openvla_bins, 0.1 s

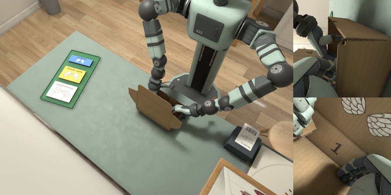R 34 54 1124, 16 61 78, -63 67 -39, 47, tips 12 9 104, 18 68 105, 3 69 105, -10 68 102. L 136 109 1051, -44 73 52, 78 60 -18, 45, tips 13 -13 105, 18 -74 105, 3 -66 105, -10 -61 102. Base. Camera 1878, -3 -48 -88

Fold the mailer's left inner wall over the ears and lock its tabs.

128 128 128 128 128 128 96 128 128 128 128 128 128 128 128 128 128 128 128 129 130 128 119 129 127 130 128 127 128 128 128 128 128 128 128 128 129 128 128 128 128
